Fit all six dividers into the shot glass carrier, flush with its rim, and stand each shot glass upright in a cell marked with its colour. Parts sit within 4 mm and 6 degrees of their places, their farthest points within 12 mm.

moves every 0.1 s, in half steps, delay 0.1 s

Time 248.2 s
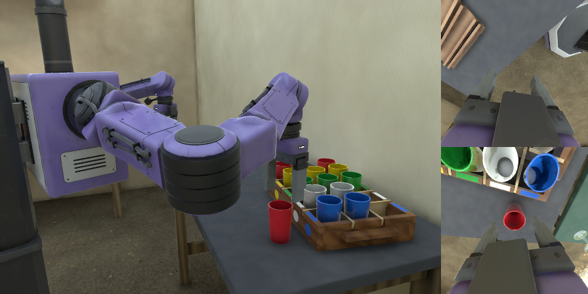C514 R533571412501600501557500418074e495531339 L441569576500600500442500418075e361532561

hold
hold
hold
R497524500
R496546501
R497566500
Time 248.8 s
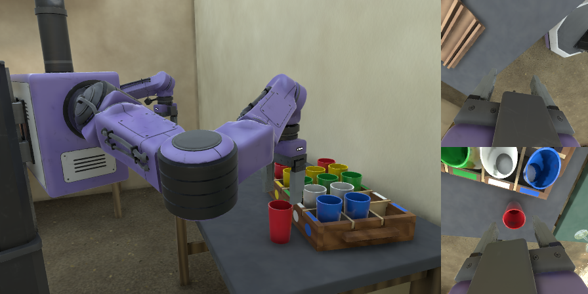C514 R533572412500600500557500418074e494532339 L441569577500600500442500418075e361532561

R498568501
R500552500
R500530500500500500500
hold
hold
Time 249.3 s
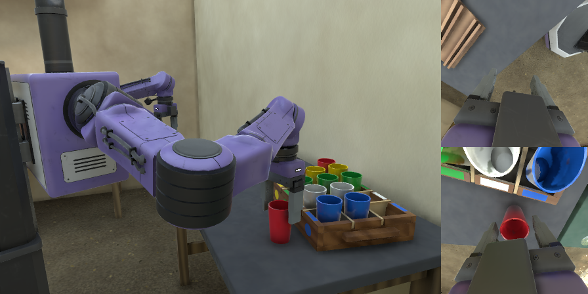C514 R532583412500600500557500418074e493535338 L441569577500600500442500418075e361532561

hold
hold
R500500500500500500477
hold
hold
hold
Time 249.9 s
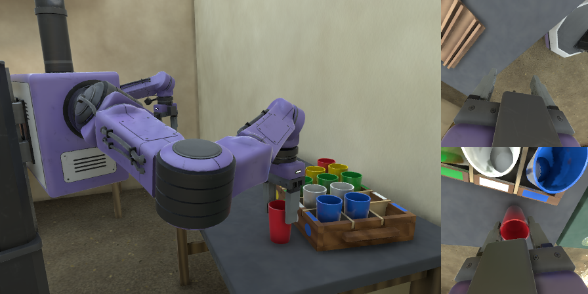C514 R532584412500600500557500418054e493535338 L441569577500600500442500418075e361532561

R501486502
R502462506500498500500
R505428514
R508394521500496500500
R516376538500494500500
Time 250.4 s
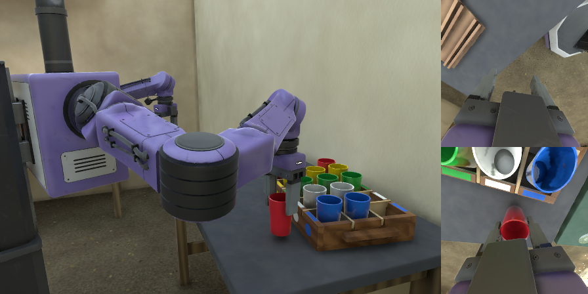C514 R533577413500600500558500418055e494533339 L441569576500600500442500418075e361532561

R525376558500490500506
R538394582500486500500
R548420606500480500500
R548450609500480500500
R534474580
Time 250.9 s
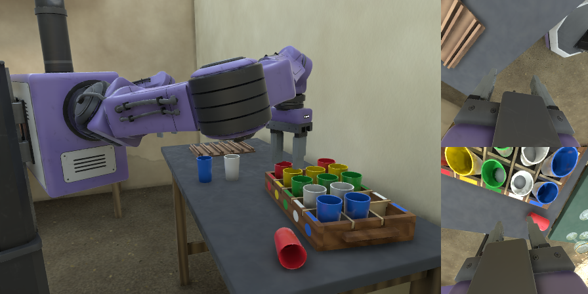C514 R539556427500600499564500423051e504511349 L441569576500600500442500418075e361532561

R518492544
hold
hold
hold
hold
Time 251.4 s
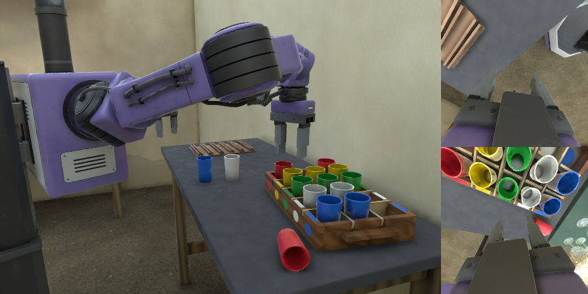C514 R542554434500600500568500426051e508500358 L441569576500600500442500418075e361532561

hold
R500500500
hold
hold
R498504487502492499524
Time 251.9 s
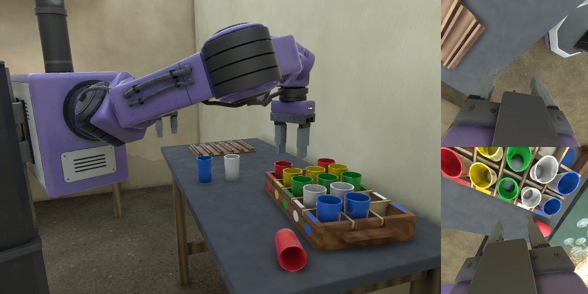C514 R542554434500600500568500426051e508500358 L441569577500600500442500418075e361532561

R494510472503484498500
R491518450505472496500
R488524432506462495500
R485528422508454494500
R482530419508452494500
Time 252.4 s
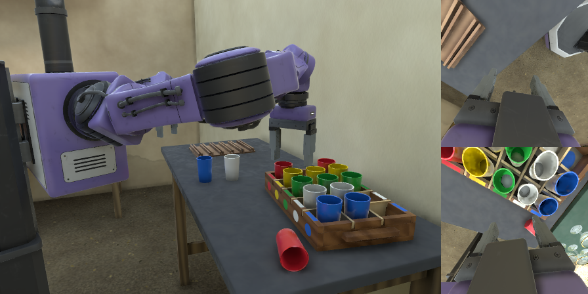C514 R541557427502600503578500438075e505508351 L441569577500600500442500418075e361532561

R481530417508450494500
R481530417508452494500
R481532417509452496500
R481532417509452496500
R481532417508450497500
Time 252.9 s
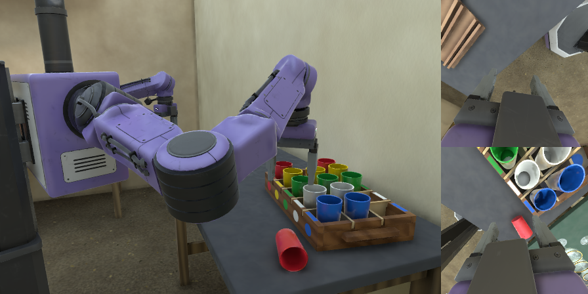C514 R538563410504599511594500467075e494533339 L441569577500600500442500418075e361532561

R482530419508452497500
R484526427507458500500e433556482
R486522441506466501500e445536486
R490514460503478500500
hold
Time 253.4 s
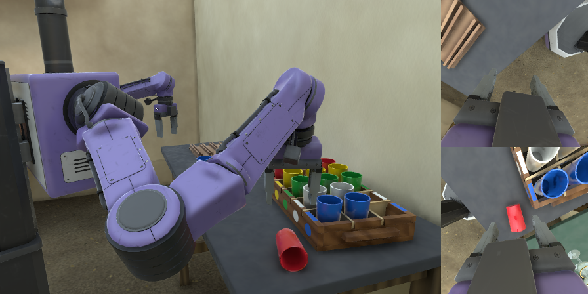C514 R534568396501599517600500495075e480549335 L441569577500600500442500418075e361532561

hold
hold
hold
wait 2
R500516500
R500536500
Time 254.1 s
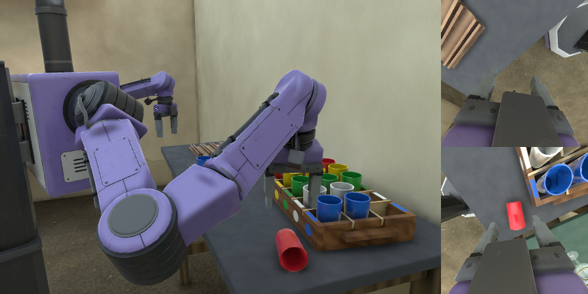C514 R534569395500599517600500498075e477550334 L441569577500600500442500418075e361532561

R500564500
R500588500e465546510
R499602498500498500500
R497606500e459548515
R497594500e466534508
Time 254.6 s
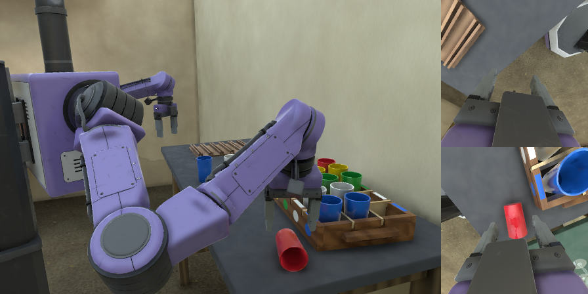C514 R534583394500599517600500499075e473557336 L441569577500600500442500418075e361532561

R498574501e476516501
R500546500e485504496
R500524500e490500497
hold
hold
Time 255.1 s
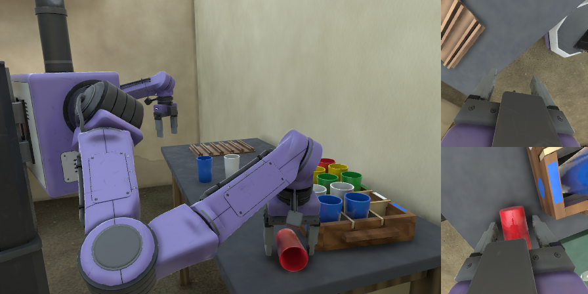C514 R534595395500599517600500499075e468561337 L441569577500600500442500418075e361532561

hold
hold
R500500500500500500470
hold
hold
hold
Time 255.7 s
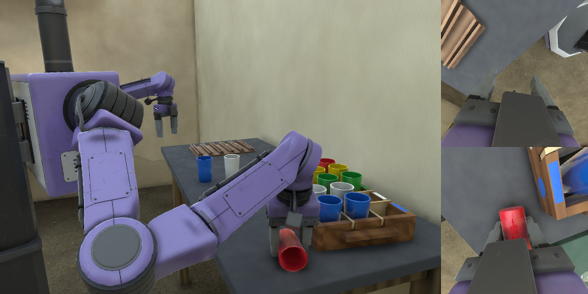C514 R534595395500599517600500499050e468561337 L441569577500600500442500418075e361532561

R500486500
R500464500
R498436501497498500500
R499414506490496500500e545438480
R497420512480492500500
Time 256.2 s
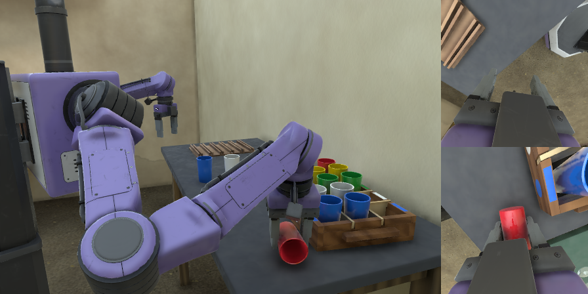C514 R534589395500599517600500499050e469558336 L441569577500600500442500418075e361532561

R494448522470486500500
R493478528462482498500
R492498530456480498500
R492504530455478496500
R492506530455478493500
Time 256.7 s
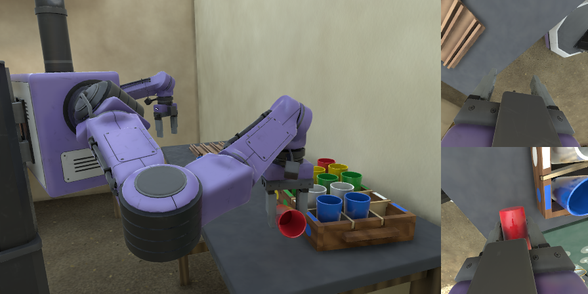C514 R533581399501600494600500510050e483542334 L441569577500600500442500418075e361532561

R494506529455478493500
R494506529457480492500
R494504529456480490500
R495504531457480489500
R496502532456478488500
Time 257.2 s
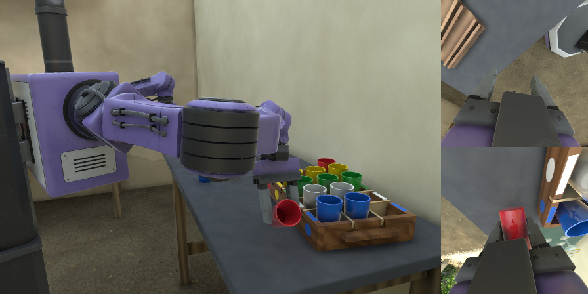C514 R532583405509593464597500524050e500522343 L441569577500600500442500418075e361532561

R496502532456478488500
R498500534457478485500
R498500534458478484500
R498500534460478482500
R496500535460478482500
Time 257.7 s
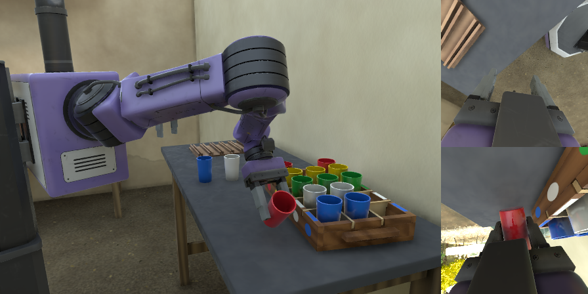C514 R531583411524577441593500538050e514504366 L441569577500600500442500418075e361532561

R497500537459480481500
R498500538459480478500
R498498538461480477500e500486646
R497498540461478477500
R497498540462478476500
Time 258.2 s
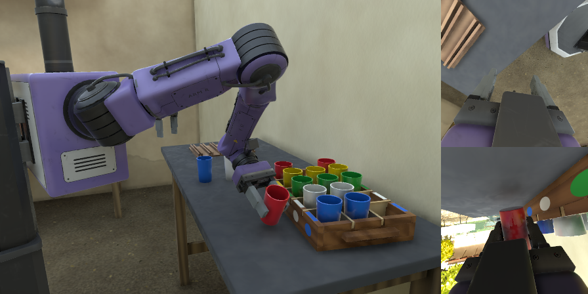C514 R531583418543553427586500550050e517497395 L441569577500600500442500418075e361532561

R497498540462478476500
R498498538468480476500
R498498534472482478500
R498498524481488484500
R498498514488492491500
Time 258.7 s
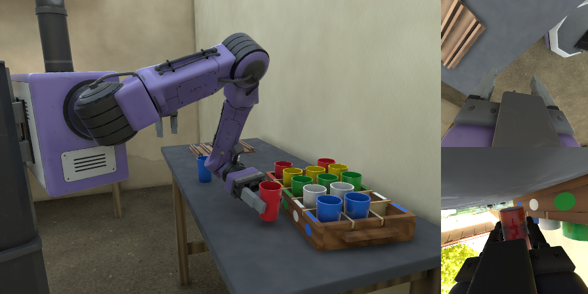C514 R530583426559527424579500562050e512498421 L441569577500600500442500418075e361532561

R499498506
hold
hold
hold
R500516500e506520501
R500532500e508532504
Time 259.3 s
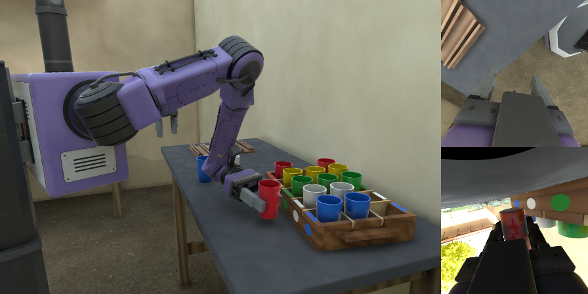C514 R530583427562523425577500564050e510498427 L441569577500600500442500418075e361532561

R500540500e508536507
R502534499e504532509
R500522500500500500500e504522505
hold
hold
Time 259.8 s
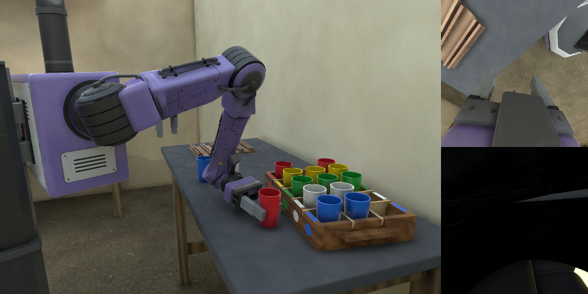C514 R530589427562523425577500563050e511504428 L441569577500600500442500418075e361532561

hold
hold
R499500498500500500525
hold
hold
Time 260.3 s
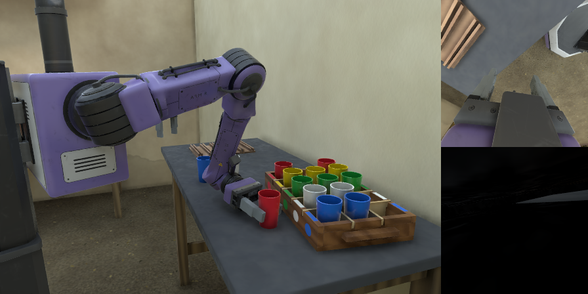C514 R530589427562523425577500563067e511505428 L441569577500600500442500418075e361532561

hold
R498486501
R496462505
R493426510
R487392517501502502500e474408482
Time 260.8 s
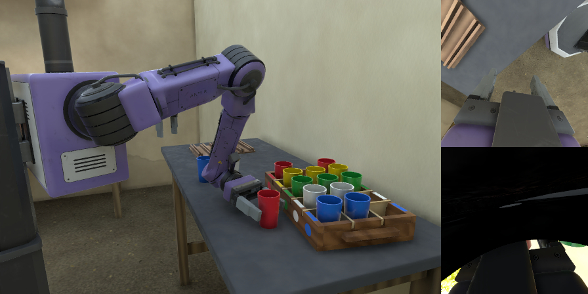C514 R530586427562523425577500564075e511503427 L441569577500600500442500418075e361532561

R486392515508506507500e480408460
R489422508518514514500e497432435
R493460498527522520500
R498486494535526524500
R498500494538528524500
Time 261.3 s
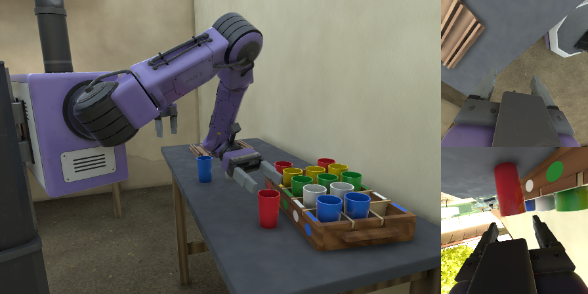C514 R528571429554535423582500558075e509488419 L441569577500600500442500418075e361532561

R498504497539526523500
R496504495540526520500e523512403
R498504497541526519500
R498504497541528519500
R499506498543528518500
